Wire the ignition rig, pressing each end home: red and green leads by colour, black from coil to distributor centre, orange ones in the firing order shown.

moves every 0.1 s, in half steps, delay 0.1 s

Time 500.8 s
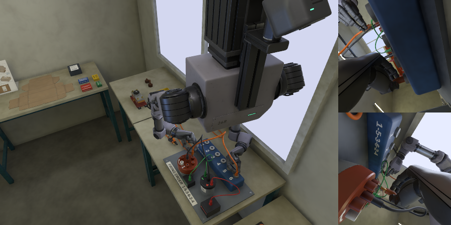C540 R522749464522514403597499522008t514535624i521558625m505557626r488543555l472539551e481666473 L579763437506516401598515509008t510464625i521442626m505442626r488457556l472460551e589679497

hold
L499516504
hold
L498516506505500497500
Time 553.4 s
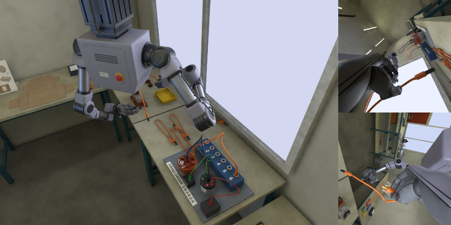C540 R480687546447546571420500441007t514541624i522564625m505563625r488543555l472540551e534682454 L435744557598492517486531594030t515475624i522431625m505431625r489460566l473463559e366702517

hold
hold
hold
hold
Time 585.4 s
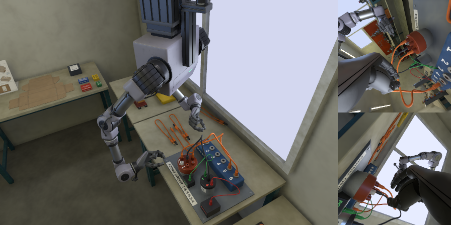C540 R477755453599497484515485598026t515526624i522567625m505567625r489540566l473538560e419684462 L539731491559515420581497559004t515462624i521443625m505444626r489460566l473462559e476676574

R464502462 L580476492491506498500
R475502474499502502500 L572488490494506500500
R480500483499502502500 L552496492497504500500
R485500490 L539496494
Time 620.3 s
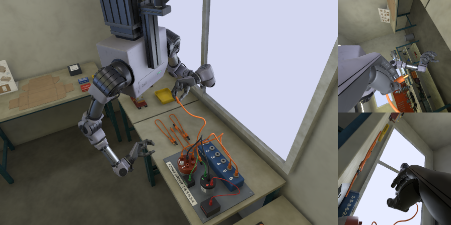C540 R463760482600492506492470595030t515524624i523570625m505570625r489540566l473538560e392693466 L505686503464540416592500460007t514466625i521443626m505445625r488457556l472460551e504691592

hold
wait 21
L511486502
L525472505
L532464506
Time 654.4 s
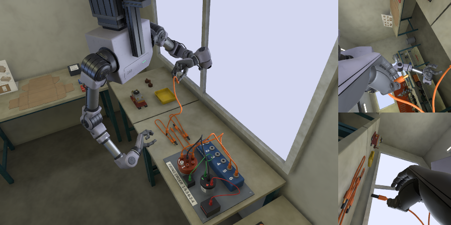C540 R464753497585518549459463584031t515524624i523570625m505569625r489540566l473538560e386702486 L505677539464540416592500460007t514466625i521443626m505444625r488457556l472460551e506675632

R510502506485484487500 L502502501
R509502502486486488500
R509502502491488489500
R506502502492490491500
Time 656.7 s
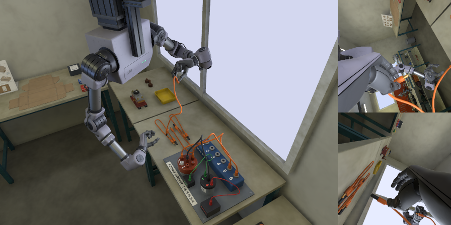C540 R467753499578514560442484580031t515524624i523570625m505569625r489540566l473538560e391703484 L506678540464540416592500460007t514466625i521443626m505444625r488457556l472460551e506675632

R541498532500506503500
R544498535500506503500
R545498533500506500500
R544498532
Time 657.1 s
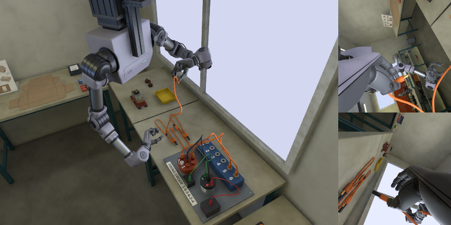C540 R473753503580515558444483581031t515524624i523570625m505569625r489540566l473538560e395704488 L506678540464540416592500460007t514466625i521443626m505444625r488457556l472460551e506675632

R538500527500502500500
R533500520
R525500514
R516500512
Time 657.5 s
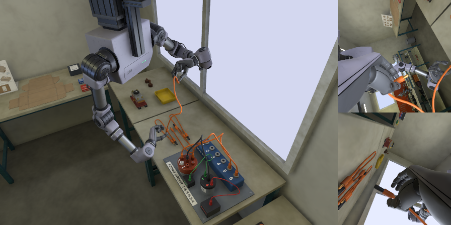C540 R481753509581515556446483583031t515524624i523570625m505569625r489540566l473538560e400705493 L506678540464540416592500460007t514466625i521443626m505444625r488457556l472460551e506675632

R506502505
hold
hold
Rt500501500i500499500m500499500
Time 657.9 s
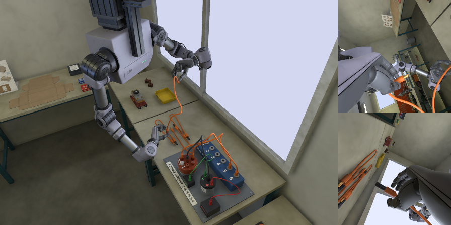C540 R484753511581515556446483583031t515524624i523570625m505569625r489540566l473538560e402705493 L506678540464540416592500460007t514466625i521443626m505444625r488457556l472460551e506675632

Rt500505500i500496500m500495500
hold
Rt500504500i500496500m500495500
Rt500504500i500496500m500495500
Rt500504500i500496500m500495500
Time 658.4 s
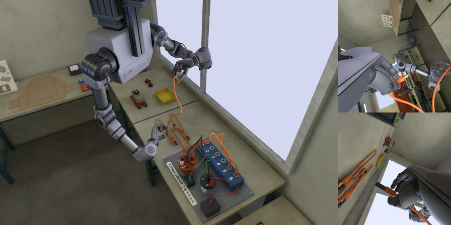C540 R484753511581515556446483583020t515529624i522565625m505564625r489540566l473538560e402705493 L506678540464540416592500460007t514466625i521443626m505444625r488457556l472460551e506675632

Rt500504500i500496500m500495500
Rt500504500i500496500m500495500
Rt500499500i500495500m500499500
Rt500505498i500498499m500498498
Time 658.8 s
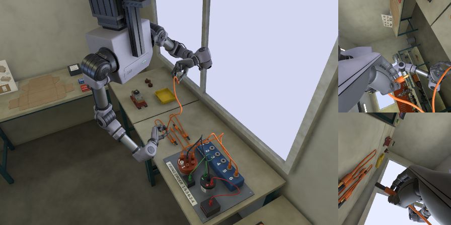C540 R484753511581515556446483583013t515532625i522561626m505559626r489540566l473538560e402705493 L506678540464540416592500460007t514466625i521443626m505444625r488457556l472460551e506675632

Rt501516495i500495498m500494497r500500498l500500498
Rt503525491i499491496m500490495r500500497
Rt503525490i499488496m500489495r500500497l500500497
Rm500488495r500500497
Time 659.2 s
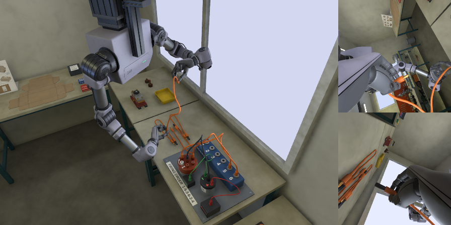C540 R484753511581515556446483583010t515534624i522561625m505558625r489540564l473538558e402705493 L506678540464540416592500460007t514466625i521443626m505444625r488457556l472460551e506675632

Rr500500497l500500498
Rr500500497l500500498
Rt503524490i499487495r500501497l500500498
hold
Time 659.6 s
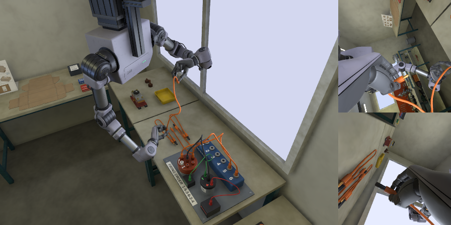C540 R484753511581515556446483583010t515535624i522561625m505558625r489540560l473538555e402705493 L506678540464540416592500460007t514466625i521443626m505444625r488457556l472460551e506675632

Rm500487494r500501498l500501498
R501500498500502500500 L501504498
R504496483498508499500t502516494i499491497m500491496r500501498l500501498 L503518487496494502500t505469487i499517494m500512494
R507492461496516499500t502515495l500501498 L506536471490490502500t504470488i499516494
R508490438496522499500r500501499 L511556454487484502500t504471488
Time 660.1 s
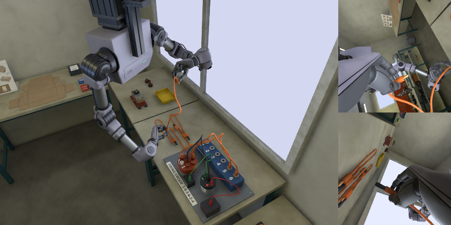C540 R485753510583515554448484584010t515535624i522561625m505558625r488542557l473539553e402705493 L506679539465539415592500462008t514466625i521443626m505444625r488457556l472460551e505677631

R513488424495528496500l500501499 L514570441485480503500m500512494
R515484415495532496500 L515580431483478504500t504472489i499516494
R516482414495534496500t502518494i499490497 L513582427485478505500
R516482414494536498500t502520493i499489497m500490496 L513580424486478504500
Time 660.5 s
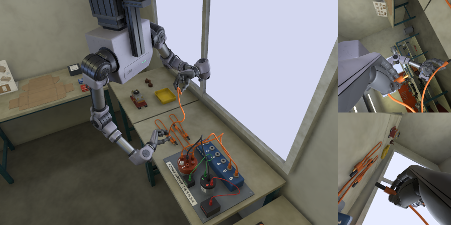C540 R488750495591515538464487592010t515534624i522561625m505558625r488543556l472540551e397704489 L509692527475528407596498474008t514466625i521443626m505444625r488457556l472460551e493692618

R517482412494536498500t502522492i499488496m500489495 L513580424486480504500
R517482412494536498500 L511580420488480505500
R516482414495534496500 L509578418490480505500
R518482418495534496500 L509576418490480502500
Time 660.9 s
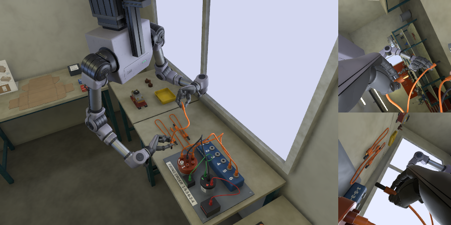C540 R492747476598515514487491599010t515535624i522561625m505558625r488543556l472540551e392704484 L512708511488518402599501488008t514466625i521443626m505444625r488457556l472460551e481702600

R519484416494534498500 L508578417490482502500
R523486415494536498500 L506578416492482503500
R526488414494536498500 L504576416492482503500
R533494418494536498500 L504574416492482503500
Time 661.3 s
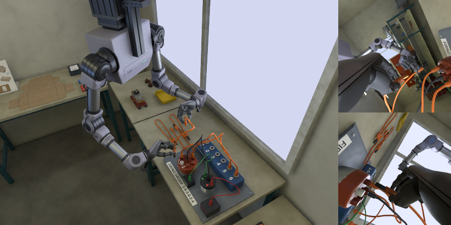C540 R496743458599513491510495599010t515535624i522560625m505558625r488543556l472540551e389703480 L514724494500510401600503500008t514466625i521443626m505444625r488457556l472460551e475706584

R538500419496538499500 L502574418492482503500
R544502421496538499500 L500572426495482503500
R543504429497536500500 L497566439496482502500
R539504439497532500500 L495556456499484502500
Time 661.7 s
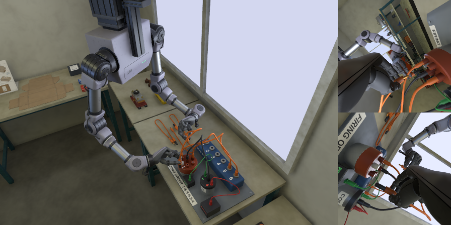C540 R503742440593512466535498594010t515535624i522560625m505558625r488543556l472540551e393704478 L515739477512504401599506512008t514466625i521443626m505444625r488457556l472460551e475707569

R534504448499526502500 L495546469499488502500
R525504461499520502500 L495534485499492502500
R519502472499516502500 L495526490499494502500
R510500485
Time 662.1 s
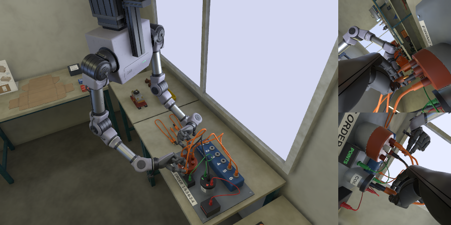C540 R510743428585512449552499586010t515535624i522560625m505558625r488543556l472540551e400705477 L514749470521502402598507521008t514466625i521443626m505444625r488457556l472460551e476706562

L500504500
hold
hold
hold
hold
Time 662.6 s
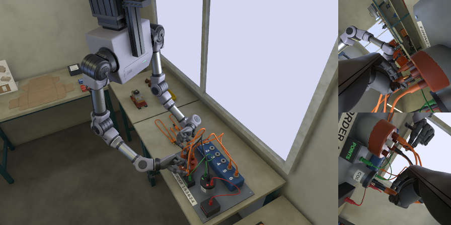C540 R511743426583512446555500584010t515535624i522560625m505558625r488543556l472540551e401706477 L514750470522502402597508522008t514466625i521443626m505444625r488457556l472460551e476706562

hold
L500502500503500500500
L500506500504500501500
L500508500506500502500
L500506500504500501500
L500506500503500500500
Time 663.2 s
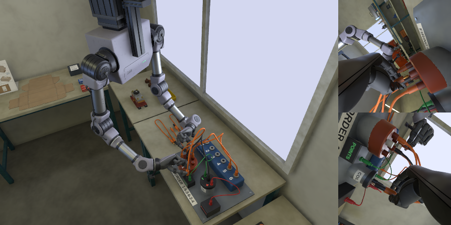C540 R511743426583512446555500584010t515535624i522560625m505558625r488543556l472540551e401706477 L514752470522505403597508522008t514466625i521443626m505444625r488457556l472460551e476706562

L500506500
L500508500
R500500500 L501510498
L500510500
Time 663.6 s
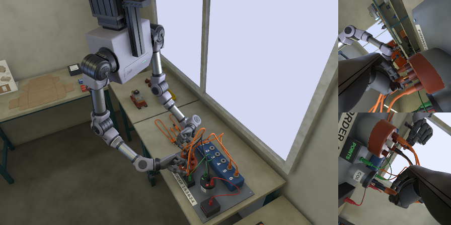C540 R511743426583512446555500584010t515535624i522560625m505558625r488543556l472540551e401706477 L514753470522506403597508522008t514466625i521443626m505444625r488457556l472460551e476706562

L500510500
L499512502
L500510500
hold
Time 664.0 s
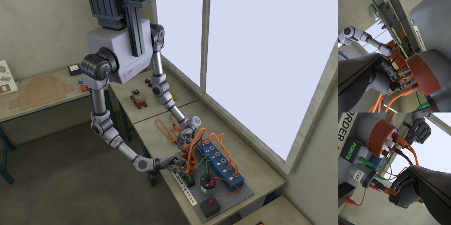C540 R511743426583512446555500584010t515535624i522560625m505558625r488543556l472540551e401706477 L514755470522506403597508522008t514466625i521443626m505444625r488457556l472460551e478706561

hold
hold
L499506502t506462482i498521491m500517491
L500510503t508453473i498527487m500522487
L500516503t508453472i498527486
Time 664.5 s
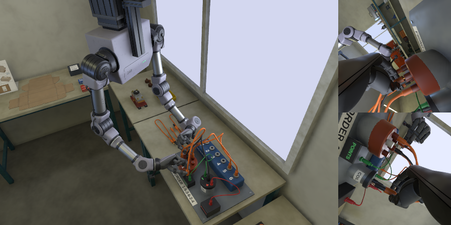C540 R511743426583512446555500584010t515535624i522560625m505558625r488543556l472540551e401706477 L514755470522506403597508522007t513465625i521443626m505444625r488457556l472460551e478706561

L502518504t509453472
L502518504m500523486
L502516504
L502520504
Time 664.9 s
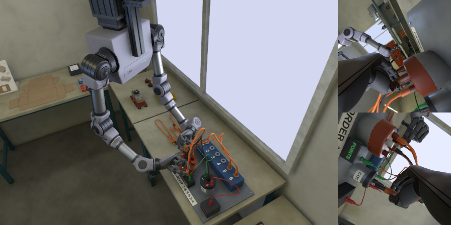C540 R511743426583512446555500584010t515535624i522560625m505558625r488543556l472540551e401706477 L514757470522505402597508522007t512464624i521443626m505443626r488457556l472460551e480706560

L500522506
L500524506
hold
hold
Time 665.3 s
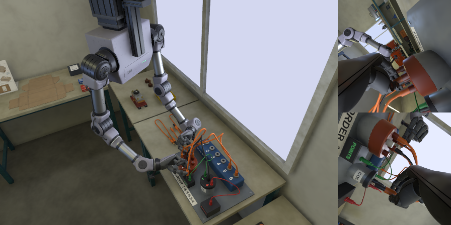C540 R511743426583512446555500584010t515535624i522560625m505558625r488543556l472540551e401706477 L514757470521503402597509522007t511464624i521442626m505443626r488457556l472460551e481705559

hold
L500512503503500500500t509458476i498525488m500521488r500500501l500500501
L499502502500500500500t506476490i499512494m500509494r500501504l500502504
Lt504500499i500496499m500495499r500500507l501502506
L499502502t503509500i501491499m500491500r500502508l500500506
L496500507t502510500i501491499m500490500r500502506l500501505
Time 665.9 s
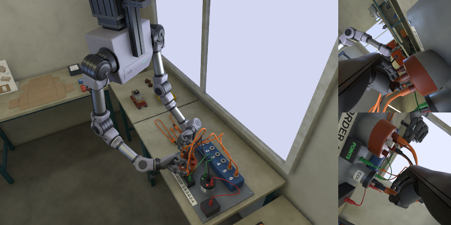C540 R511743426583512446555500584010t515535624i522560625m505558625r488543556l472540551e401706477 L515757470521503402597509521009t513465624i522440626m505441625r488458560l473462555e481706559

L494498516t501509500
L494494529t500503500i500498500m500498500
R497500503 L489490543i500501500m500501500
R489492519504494495500 L483482557500500497500t500499500
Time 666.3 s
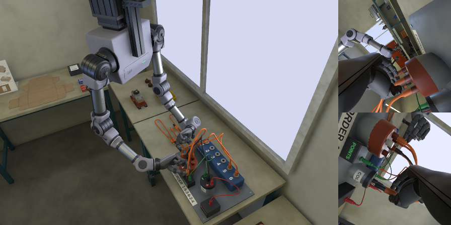C540 R511743426583512446555500584010t515535624i522560625m505558625r488543556l472540551e401706477 L513756474521504402597509522028t515474624i522432625m505432625r489460566l473462560e479706562

R479484537507486492500 L475476566498500493500
R470478551509480489500 L457472571498500493500
R467476556510478488500 L438468576497500495500
R467474556510480488500 L425466572498500496500
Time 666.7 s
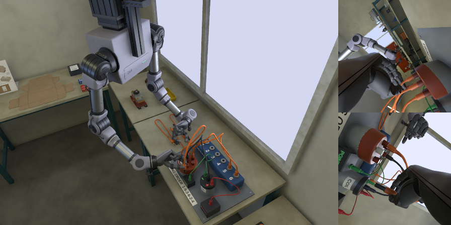C540 R507740434589510455546493589010t515535624i522560625m505558625r488543556l472540551e397705479 L507751487521503402598505522026t515474624i522433625m505433625r489460566l473462560e468707574

R469474555510480488500 L419464570498502496500
R469476552512480489500 L418464564500502494500
R471474549512480489500 L420462563500502494500
R470474551512480489500 L418460564501502496500
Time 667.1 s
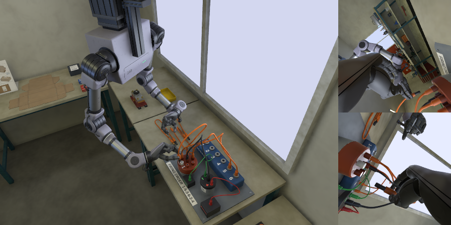C540 R500734446595505468532483593010t515535624i522560625m505558625r488543556l472540551e391703482 L490743501521502402598501521026t515474624i522433625m505433625r489460566l473462560e450702588

R470474551510482488500 L421460564503502497500
R471476549509482489500 L425460560503502497500
R474478546508482491500 L429462555503502497500
R477480539508484491500 L438464547501504498500
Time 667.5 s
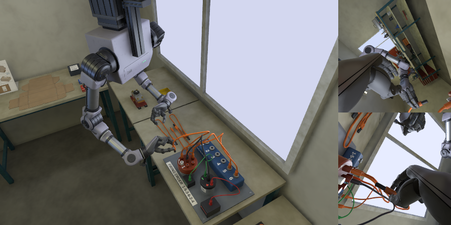C540 R494729457598500481518474595010t515535624i522560625m505558625r488543556l472540551e386702485 L474735514520504402598499520026t515474624i522433625m505433625r489460566l473462560e435692601

R480484533507488492500 L449470541501504498500
R485486524505490494500 L461476530501502498500
R487490518504492495500 L470482522
R495494509 L485490511
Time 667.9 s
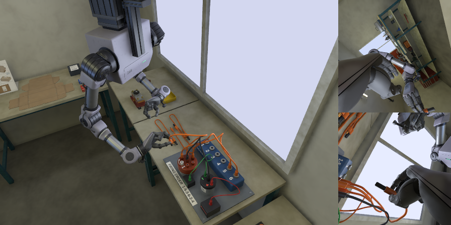C540 R490726463599497489509469595010t515535624i522560625m505558625r488543556l472540551e384701488 L464729522518506402598497518026t515474624i522433625m505433625r489460566l473462560e426682609

hold
hold
hold
hold
L500500500
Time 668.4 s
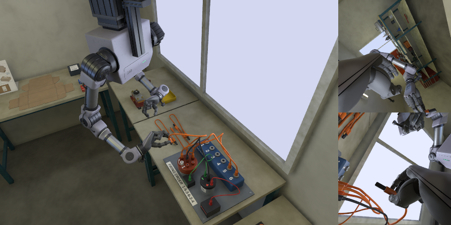C540 R490725464599496490508469595010t515535624i522560625m505558625r488543556l472540551e384701488 L463729523518505402598497518026t515474624i522433625m505433625r489460566l473462560e425680610

hold
hold
R501500498
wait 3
B501503500
B504512500
